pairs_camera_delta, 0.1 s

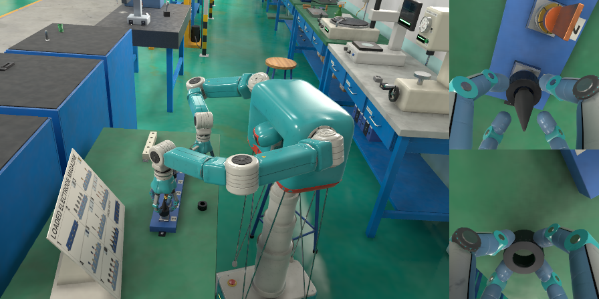R -97 65 1665, -6 86 50, -21 -50 84, 28, tips 0 -21 122, 21 0 121, 0 21 122, -21 0 122. L -209 194 1321, -6 85 52, 44 -44 78, 43, tips 0 28 123, 28 0 123, 0 -28 123, -28 0 123. Base. Camera 936, 7 -86 -51

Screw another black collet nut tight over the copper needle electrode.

R: position x=-8 y=-26 z=-21 rotation rx=+0.8 ry=-9.9 rz=-5.6 grip=-15 thumb thumb_x=+0 thumb_y=+20 thumb_z=-12 index index_x=-29 index_y=+0 index_z=-18 middle middle_x=+0 middle_y=-30 middle_z=-18 ring ring_x=+30 ring_y=+0 ring_z=-19 | L: position x=+7 y=-38 z=-18 rotation rx=+0.3 ry=-2.7 rz=-1.7 grip=+7 thumb thumb_x=+0 thumb_y=+4 thumb_z=-1 index index_x=+4 index_y=+0 index_z=+0 middle middle_x=+0 middle_y=-4 middle_z=+0 ring ring_x=-4 ring_y=+0 ring_z=+0 | base forward=+0 left=+0 turn_left=+0.0
